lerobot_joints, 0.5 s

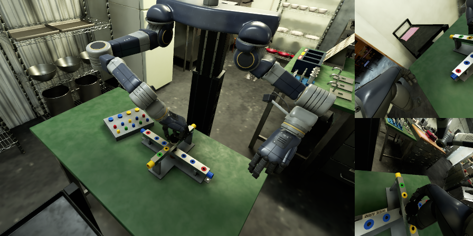R joints 13 83 -94 78 118 -69 -70, 396 64 978, 0 0 -100, -60 80 -1, 31, tips 14 23 124, 24 69 125, 6 70 125, -10 40 61, -21 40 55. L joints 87 68 -67 104 80 -80 -11, 442 377 1059, 0 -1 -100, -94 35 -1, 37, tips 15 -21 125, 23 -72 125, 6 -73 125, -10 -40 66, -21 -39 59. Torso joints 627. Base. Camera 881 301 1527, -69 -33 -64, -48 88 6
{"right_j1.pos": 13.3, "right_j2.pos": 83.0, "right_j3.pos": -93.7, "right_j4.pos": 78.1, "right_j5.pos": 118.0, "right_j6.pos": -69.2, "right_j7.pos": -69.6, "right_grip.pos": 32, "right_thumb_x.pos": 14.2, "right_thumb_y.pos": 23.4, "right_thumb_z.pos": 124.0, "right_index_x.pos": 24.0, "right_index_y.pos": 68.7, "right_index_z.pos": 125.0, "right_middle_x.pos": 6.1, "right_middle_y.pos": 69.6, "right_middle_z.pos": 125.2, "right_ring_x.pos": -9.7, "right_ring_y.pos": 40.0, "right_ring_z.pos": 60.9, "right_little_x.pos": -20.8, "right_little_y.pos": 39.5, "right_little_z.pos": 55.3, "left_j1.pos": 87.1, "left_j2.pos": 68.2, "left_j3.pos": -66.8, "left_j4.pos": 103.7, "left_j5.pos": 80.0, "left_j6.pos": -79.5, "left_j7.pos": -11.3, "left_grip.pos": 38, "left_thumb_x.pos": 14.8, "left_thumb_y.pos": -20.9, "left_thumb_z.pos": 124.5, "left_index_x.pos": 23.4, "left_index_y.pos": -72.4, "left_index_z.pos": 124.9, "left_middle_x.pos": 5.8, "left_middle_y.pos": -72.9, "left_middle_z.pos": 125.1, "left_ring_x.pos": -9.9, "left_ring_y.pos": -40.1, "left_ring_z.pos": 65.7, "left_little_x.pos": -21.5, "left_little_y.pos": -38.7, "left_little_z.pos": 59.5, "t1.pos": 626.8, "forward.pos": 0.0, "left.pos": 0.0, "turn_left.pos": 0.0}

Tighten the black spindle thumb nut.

{"right_j1.pos": 20.6, "right_j2.pos": 95.3, "right_j3.pos": -107.6, "right_j4.pos": 99.3, "right_j5.pos": 98.0, "right_j6.pos": -35.4, "right_j7.pos": -9.1, "right_grip.pos": 17, "right_thumb_x.pos": 17.3, "right_thumb_y.pos": 45.6, "right_thumb_z.pos": 118.0, "right_index_x.pos": 22.3, "right_index_y.pos": 58.0, "right_index_z.pos": 122.2, "right_middle_x.pos": 6.2, "right_middle_y.pos": 57.8, "right_middle_z.pos": 121.4, "right_ring_x.pos": -9.7, "right_ring_y.pos": 41.0, "right_ring_z.pos": 57.2, "right_little_x.pos": -21.2, "right_little_y.pos": 40.7, "right_little_z.pos": 52.7, "left_j1.pos": 87.2, "left_j2.pos": 67.9, "left_j3.pos": -67.1, "left_j4.pos": 103.7, "left_j5.pos": 79.7, "left_j6.pos": -79.4, "left_j7.pos": -11.4, "left_grip.pos": 38, "left_thumb_x.pos": 14.8, "left_thumb_y.pos": -20.3, "left_thumb_z.pos": 124.5, "left_index_x.pos": 23.4, "left_index_y.pos": -72.4, "left_index_z.pos": 124.9, "left_middle_x.pos": 5.7, "left_middle_y.pos": -73.0, "left_middle_z.pos": 125.1, "left_ring_x.pos": -9.9, "left_ring_y.pos": -40.0, "left_ring_z.pos": 65.4, "left_little_x.pos": -21.2, "left_little_y.pos": -38.7, "left_little_z.pos": 59.5, "t1.pos": 628.5, "forward.pos": -0.1, "left.pos": 0.0, "turn_left.pos": 0.0}
